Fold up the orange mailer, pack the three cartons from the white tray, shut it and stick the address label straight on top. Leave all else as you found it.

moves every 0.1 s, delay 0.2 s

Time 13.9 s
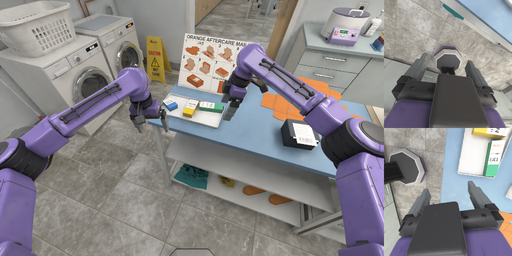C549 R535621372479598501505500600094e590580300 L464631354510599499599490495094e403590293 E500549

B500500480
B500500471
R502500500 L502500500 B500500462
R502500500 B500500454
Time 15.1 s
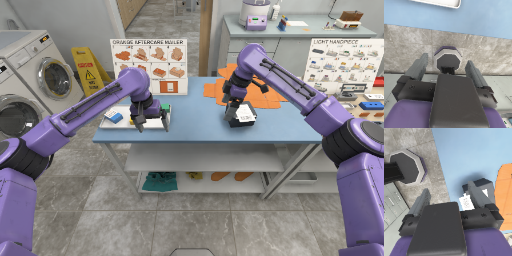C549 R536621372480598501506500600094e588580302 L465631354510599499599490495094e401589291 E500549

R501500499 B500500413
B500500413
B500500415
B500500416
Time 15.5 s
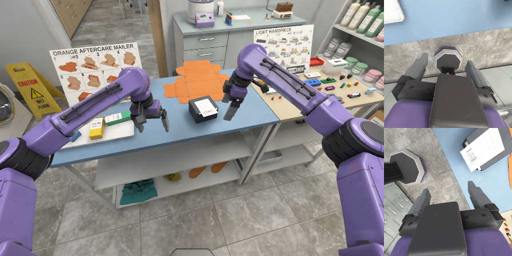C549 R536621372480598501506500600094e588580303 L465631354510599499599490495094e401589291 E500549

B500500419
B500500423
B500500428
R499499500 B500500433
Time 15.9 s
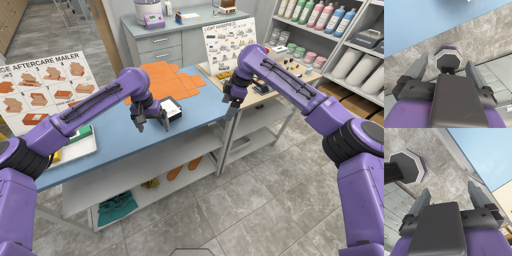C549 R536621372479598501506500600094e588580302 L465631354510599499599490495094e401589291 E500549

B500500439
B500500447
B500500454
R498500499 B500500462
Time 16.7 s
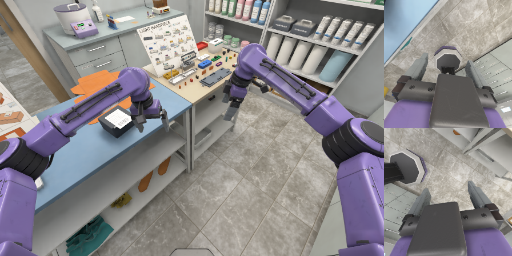C549 R536621372479598501506500600094e589580301 L465631354510600499599490495094e402589293 E500549

R498500500 B507500499
B516500500
B525500500
B534500500
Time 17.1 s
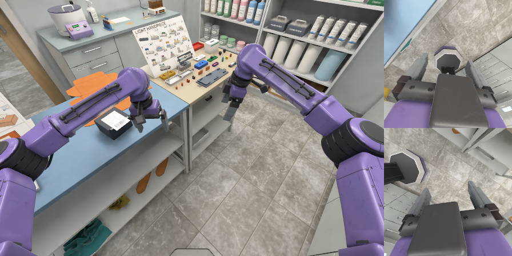C549 R536621372480598501506500600094e590580300 L465631354510599500599490495094e403589294 E500549

B542500500
B549500500
B555500500
B561500500
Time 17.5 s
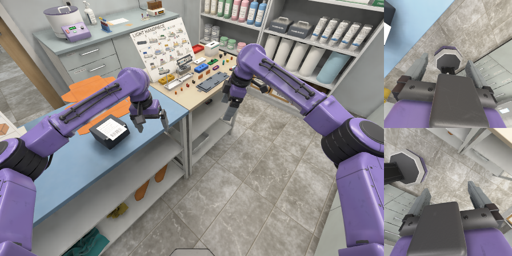C549 R535621372480598501506500600094e590580298 L464631354510599499599490495094e403589291 E500549

B566500499
B569500499
B571500499
B572500499
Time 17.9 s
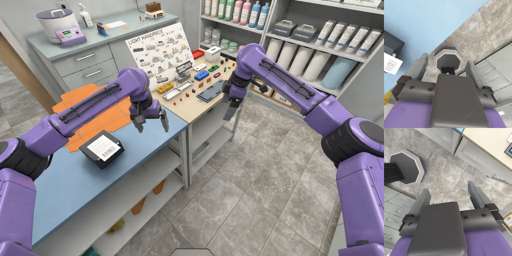C549 R535621372480598501506500600094e590580297 L465631354510599499599490495094e403589290 E500549

B571500499
B569500499
B567500499
R500499499 B563500499
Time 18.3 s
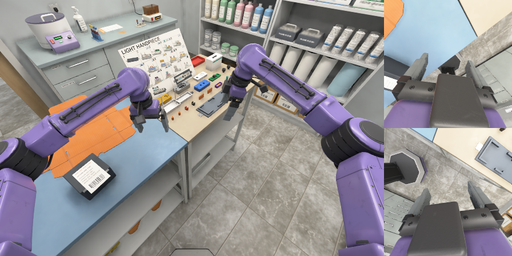C549 R535621372480598501506500600094e590579296 L465631354510599499599490495094e403589290 E500549

B558500499
B551500499
B544500499
B536500499
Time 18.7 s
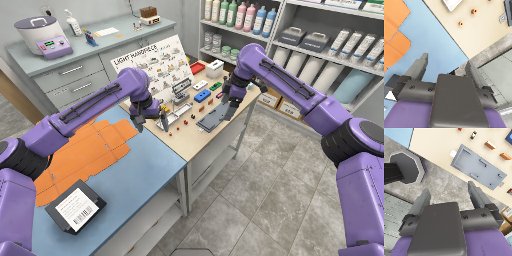C549 R535621371480598501506500600094e590579297 L465631354510599499599490495094e403589290 E500549

B528500500
B520500500
B510500500
B503500503
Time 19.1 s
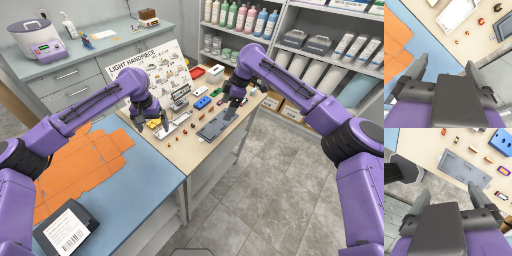C549 R535621371480598501506500600094e590579298 L464631354510599499599490495094e403589292 E500549

B500500511
B500500523
R498500500500499500500 L498500500 B499500535
R497501502 B499500546
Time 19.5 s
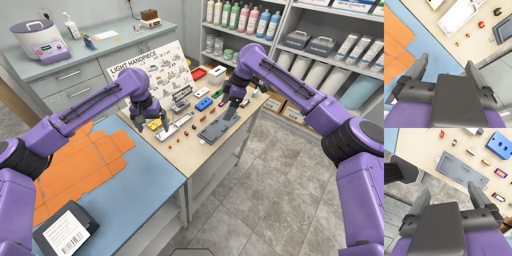C549 R535621372479598501506500600094e590580300 L464631354510600499599490495094e403589295 E500549

B500500555
L498500499 B500500564
R499499499 B500500571
L499500499500499499500 B500500576
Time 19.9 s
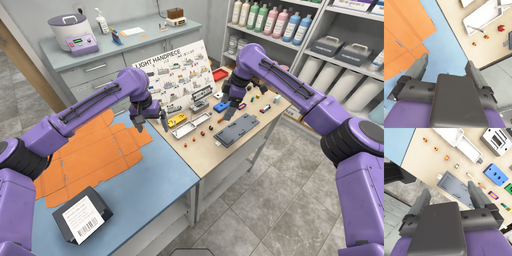C549 R535621372479598501505500600094e592580298 L464631354510600499599490495094e404589296 E500549

B500500579
R499500500 B500500582
L499499499500500500500 B500500583
B500500582
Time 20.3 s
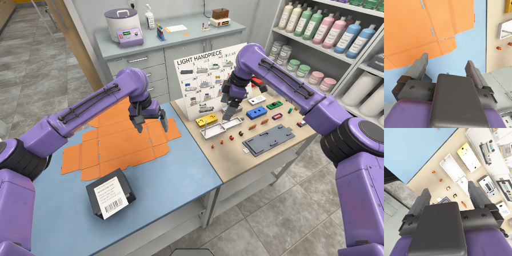C549 R535621372479598501505500600094e592579298 L464631354511599499599489495094e405589296 E500549

B500500579
L501500500 B500500575
L501500500 B500500568
B500500561
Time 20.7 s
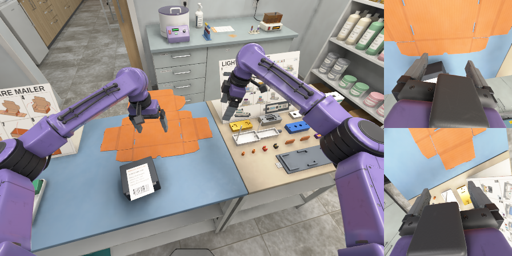C549 R535621372479598501505500600094e590579300 L464631354511599499599489495094e402589293 E500549

B500500552
B500500542
L502500500 B500500531
R502500500 B500500520
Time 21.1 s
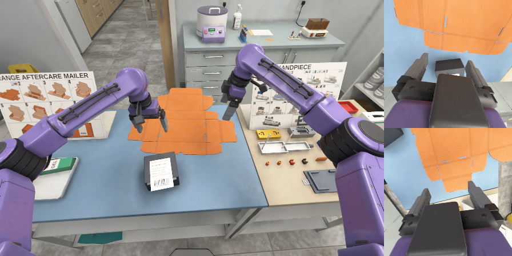C549 R535621372480598501505500600094e591579299 L464631354511599499599489495094e404589295 E500549

R503500500
L502499500
L502499500
R501500499
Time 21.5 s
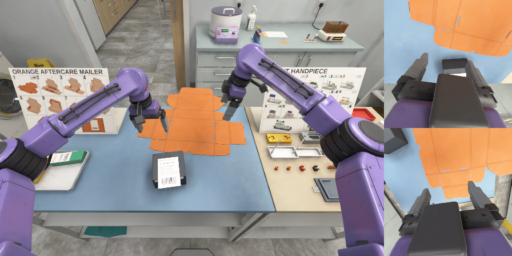C549 R535621372480598501505500600094e590579300 L464631354511599499599489495094e403589293 E500549

hold
hold
hold
hold
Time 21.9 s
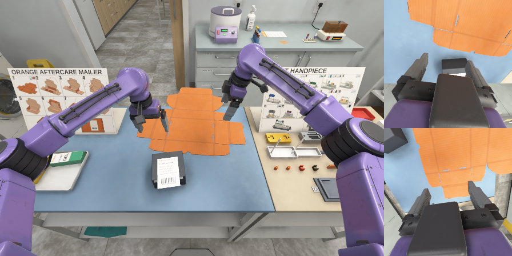C549 R535621372479598501505500600094e590579300 L464631354510599499599489495094e403589293 E500549

hold
B501500500
B503500500
B505500500
B507500500
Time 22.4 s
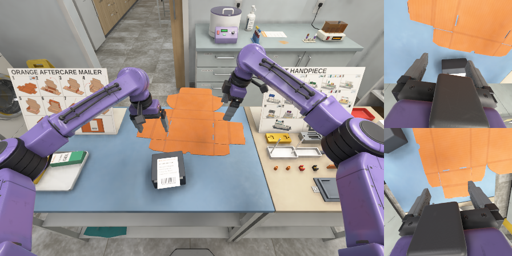C549 R535621372479598501505500600094e590580300 L464631354510599499599489495094e403589293 E500549

B509500500
B510500500
B510500500
B510500500
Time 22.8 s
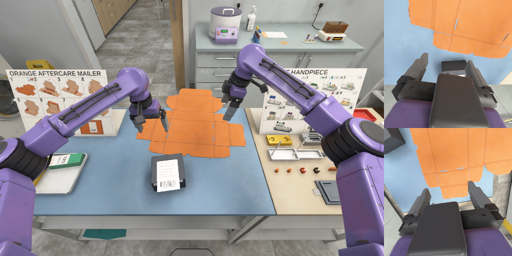C549 R535621372479598501505500600094e590580300 L464631354510599499599489495094e403589293 E500549

B510500500
B508500500
B506500500
B504500500
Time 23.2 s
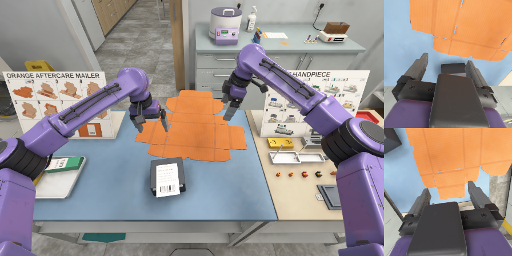C549 R535621372479598501505500600094e590579300 L464631354510599499599489495094e403589293 E500549

hold
hold
hold
hold
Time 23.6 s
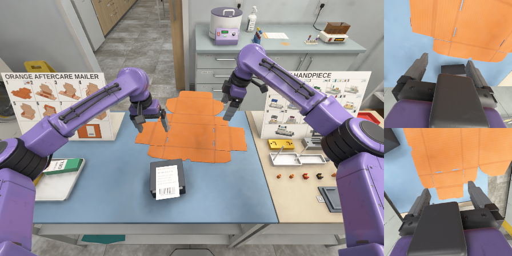C549 R535621372479598501505500600094e590579300 L464631354510599499599489495094e403589293 E500549

hold
hold
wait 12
R489516503500502503500 L500505498
R478532506501505506500 L500510495
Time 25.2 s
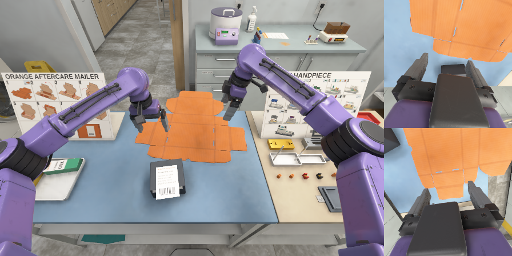C549 R535621372479598501505500600094e590579300 L464631354510599499599489495094e403589293 E500549

R468546509501507508500 L500515493500499501500
R465550511502508509500e486528503 L500517493
R464551511502508509500e483529503 L501517493
R465551511502508510500e481532502 L501516493500499500500
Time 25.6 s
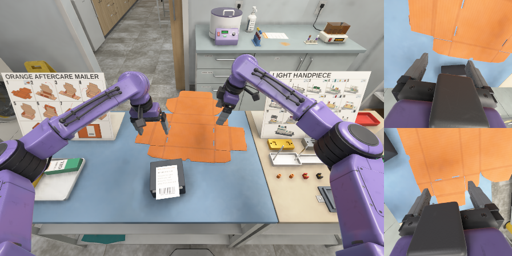C549 R529631374474596502510500600094e588583301 L464634353510600499599490496094e402590293 E500549

R466548510502508509500 L501516493500499501500
R469545509502508509500 L500516493
R473539508502507507500 L500516493500499501500
R479532507502505506500 L500516492e497509496
